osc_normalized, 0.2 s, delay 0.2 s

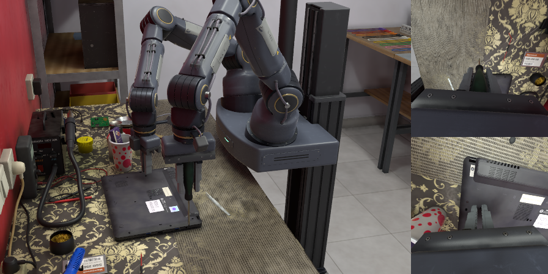R 448 118 46, 0 0 -100, -33 94 0, 9. L 397 507 195, 0 0 -100, 100 1 0, 26. Base. Camera 588 1452 747, -22 -89 -41, -97 23 1

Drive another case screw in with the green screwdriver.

[0.016, 0.005, -0.016, 0.005, -0.001, 0.007, 0.82, 0.000, 0.000, 0.000, 0.000, 0.000, 0.000, 1.00, 0.000, 0.000, 0.000]
